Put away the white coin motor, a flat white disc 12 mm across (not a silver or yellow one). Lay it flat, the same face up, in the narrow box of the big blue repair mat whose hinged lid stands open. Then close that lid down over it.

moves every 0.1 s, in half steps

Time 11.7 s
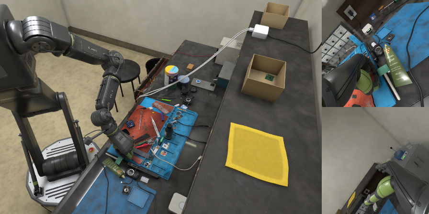C548 R366583268597500525525501403096t515488623i521606624m504606625r487607622l472604602e276639317 L469703357500600499414501552001t517467606i519446608m506457574r490460566l479461560e449639447

Lt500494498i500503497
Lt500496499m500500497r500500497
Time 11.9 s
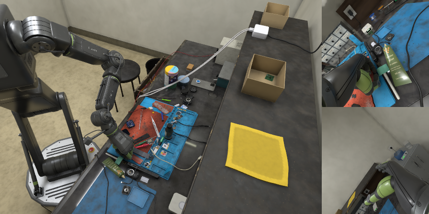C548 R366583268597500525525501403096t515488623i521606624m504606625r487607622l472604602e276639317 L469704357500600500415500552000t518466606i519446607m506457572r490460564l479461557e449639447

Lm500500497r500500497l500500497
Lm500500497r500500497
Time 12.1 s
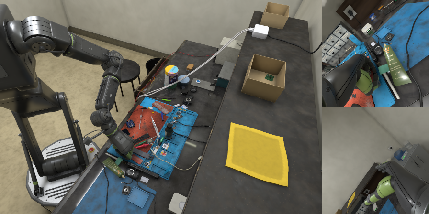C548 R366583268597500525525501403096t515488623i521606624m504606625r487607622l472604602e276639317 L469703357500600500415500552000t517465606i519446607m506457570r490460562l479461556e449639447

Li501504499m500500497r500500497
Lm500500497r500499497l500499498
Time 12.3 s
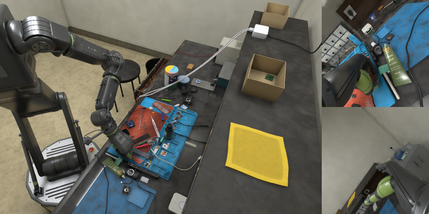C548 R366583268597500525525501403096t515488623i521606624m504606625r487607622l472604602e276639317 L469703357500600500415500552000t517465606i519446608m506457568r490460560l479461555e449639447

hold
Lm500500497l500499498
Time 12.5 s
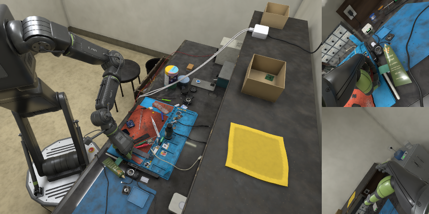C548 R366583268597500525525501403096t515488623i521606624m504606625r487607622l472604602e276639317 L469703357500600500415500552000t517465606i519446608m506457567r490460559l479460553e449639447

L497500500
L497496500m500499498r499499499l500499499
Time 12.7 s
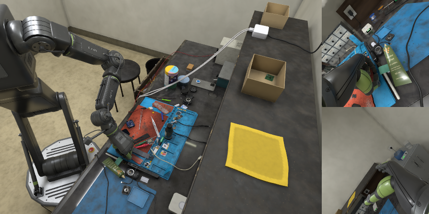C548 R366583268597500525525501403096t515488623i521606624m504606625r487607622l472604602e276639317 L469703357500600500415500552000t517465606i519446608m506457565r490459559l478460553e449639447

L497490500e509494497
L499484501t501496498i501505497r500499499
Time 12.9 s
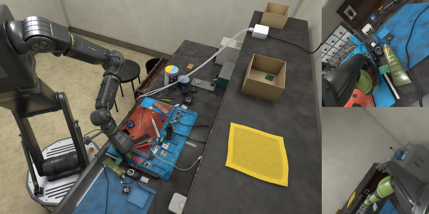C548 R366583268597500525525501403096t515488623i521606624m504606625r487607622l472604602e276639317 L469703357500600500415500552000t517465606i519446608m506456564r490459558l478459552e450638447

L500480500i500504498r500499499
L500478500t500498499i500503499m500500501r500499500l501500501
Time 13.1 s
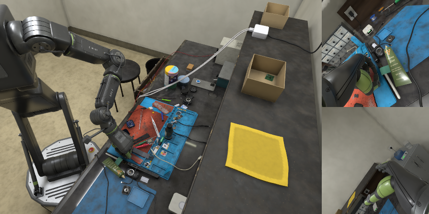C548 R366583267597500525525501403096t515488623i521606624m504606625r487607622l472604602e276639317 L469701357500600500415500552000t518465606i519446608m506456564r490458558l478459552e451637447

L503474500m500500502r500500502
L507470499m500500503l501501502
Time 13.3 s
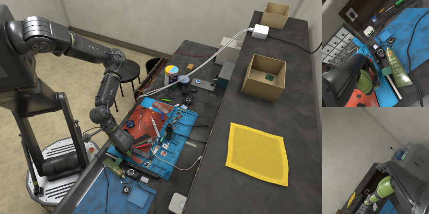C548 R366583268597500525525501403096t515488623i521606624m504606625r487607622l472604602e276639317 L470698357500600500415500552000t517465606i519446608m506456565r490458559l479459553e452636447

L516462493499498496500
L527458487493498490500
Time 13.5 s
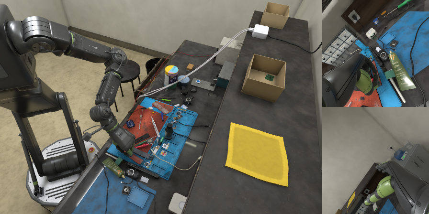C548 R366583268597500525525501403096t515488623i521606624m504606625r487607622l472604602e276639317 L472693356503600498414503551000t517465606i519446608m506456567r490458560l479460554e453635446

L537462486486496480500
L545466483482494473500
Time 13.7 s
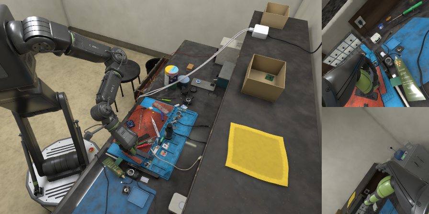C548 R366583267597500525525501403096t515488623i521606624m504606625r487607622l472604602e276639317 L477690354511599493414513549000t517465606i519446608m506456567r490458560l479460554e453635447

L548472481480496472500e489510500
L553478476485496479500e497508491
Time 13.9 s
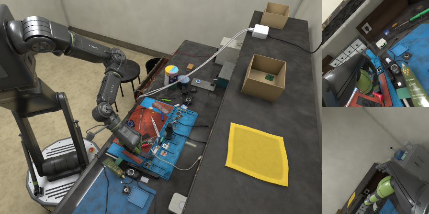C548 R366583268597500525525501403096t515488623i521606624m504606625r487607622l472604602e276639317 L483687352521597487415525547000t517465606i519446608m506456567r490458560l479460554e452636447

L555490476493494493500e509506477
L560504475503494506500e524498462
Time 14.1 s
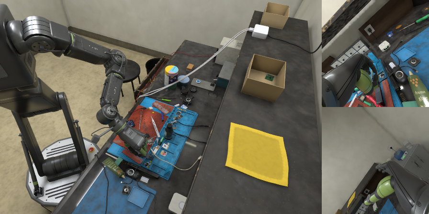C548 R366583268597500525525501403096t515488623i521606624m504606625r487607622l472604602e276639317 L490686349522597486414526544000t517465606i519446608m506456567r490458560l479460554e453636445

L564516474513494518500
L562520475515494524500
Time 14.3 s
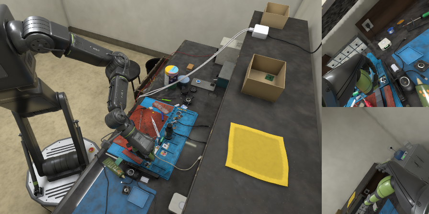C548 R366583267597500525525501403096t515488623i521606624m504606625r487607622l472604602e276639317 L497689346514599492411516543000t517465606i519446608m506456567r490458560l479460554e457635439

L555518479514494523500
L544514485513496518500i501504498r500500501
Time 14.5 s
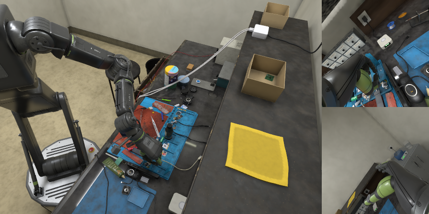C548 R367583267597500525525501403096t515488623i521606624m504606625r487607622l472604602e276639317 L503691344505600497410506542000t517465606i519446608m506456567r490458560l479460554e460635433

L528510489508498511500t501497499i501504497
L516504493504498507500t501496499i501505497m500500499r500500499
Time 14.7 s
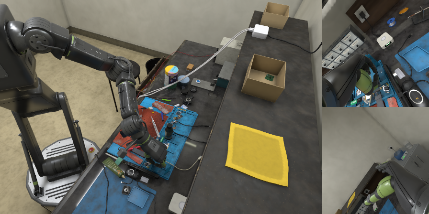C548 R366583268597500525525501403096t515488623i521606624m504606625r487607622l472604602e276639317 L505693342501600500409501542000t518466607i519447608m506456567r490459560l479460554e462635429

L504500499l500499499
Lt500497498i500503498l500500499
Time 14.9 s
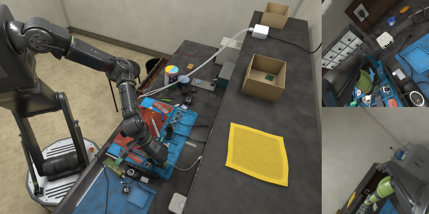C548 R366583268597500525525501403096t515488623i521606624m504606625r487607622l472604602e276639317 L506693342500600500409500542000t518466607i519447608m506456567r490459559l479460554e462635427

Lm500500501
Lt500496498r500500501l500500501
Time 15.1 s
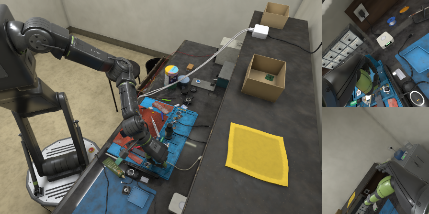C548 R366583268597500525525501403096t515488623i521606624m504606625r487607622l472604602e276639317 L506693342500600500409500542000t518466607i519447608m506456566r490459559l479460553e462635427

L497502500
L499514499
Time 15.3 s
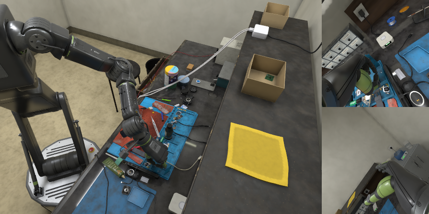C548 R366583268597500525525501403096t515488623i521606624m504606625r487607622l472604602e276639317 L505694342500600500409500542000t518466607i519447608m506456567r490459560l478459554e462635427

L500524500
L500528500
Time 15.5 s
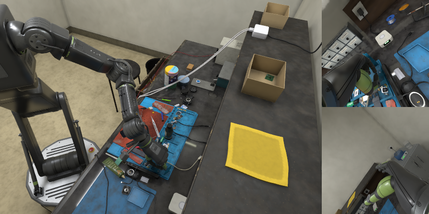C548 R366583268597500525525501403096t515488623i521606624m504606625r487607622l472604602e276639317 L506697342500600500409500542000t517466607i519447608m506456567r490458560l478459555e461636426

L500528500
L497522500
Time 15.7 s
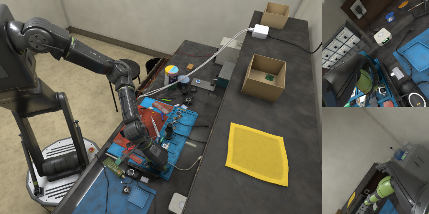C548 R366583268597500525525501403096t515488623i521606624m504606625r487607622l472604602e276639317 L506700342500600500409500542000t517466607i519447608m506456567r490458560l478459555e460638426

L499514501
L499512501
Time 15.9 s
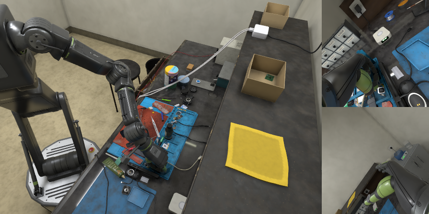C548 R366583268597500525525501403096t515488623i521606624m504606625r487607622l472604602e276639317 L506702342500600500409500542000t517466607i519447608m506456567r490458560l478459555e459639425

L499510501
L497504500500502500500
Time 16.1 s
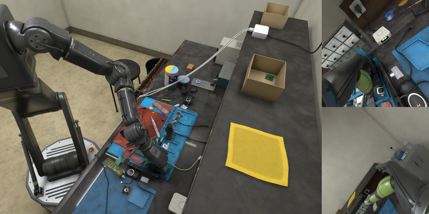C548 R366583268597500525525501403096t515488623i521606624m504606625r487607622l472604602e276639317 L506702342500600500409501542000t517466607i519447607m506456567r490458560l478459555e459639425

hold
L499504501
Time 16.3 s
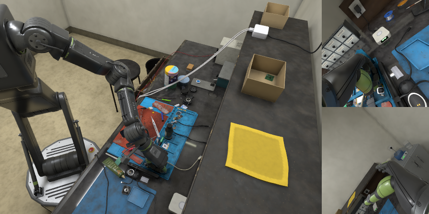C548 R366583268597500525525501403096t515488623i521606624m504606625r487607622l472604602e276639317 L506702342500600500409500542000t517466607i519447607m506456567r490458560l478459555e459639425

hold
L497502503t501495498i501504499r500500499l501500499
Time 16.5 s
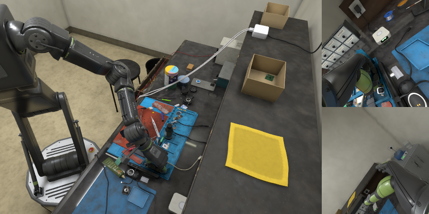C548 R366583268597500525525501403096t515488623i521606624m504606625r487607622l472604602e276639317 L506702342500600500409501542000t517466607i519447607m506456567r490458560l478459555e459639425

L497500503t501494497m500500499
L499498501t500497498i500502499l500500499
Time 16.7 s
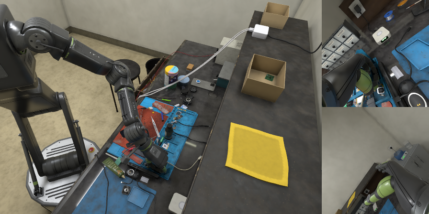C548 R366583267597500525525501403096t515488623i521606624m504606625r487607622l472604602e276639317 L506702342500600500409500542000t517466607i519447608m506456567r490459559l479459554e459639425

Lt500499500i500500499m500500501r500500501l500500501
Lt500502500i500498500m500500501r500500501
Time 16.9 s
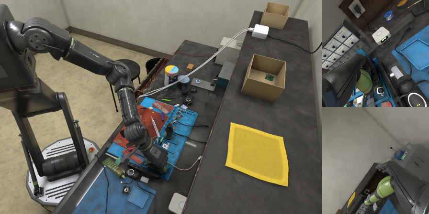C548 R366583268597500525525501403096t515488623i521606624m504606625r487607622l472604602e276639317 L506702342500600500409500542000t517466607i519447608m506456567r490459559l478459554e459639425

Li500498500l500500501
hold
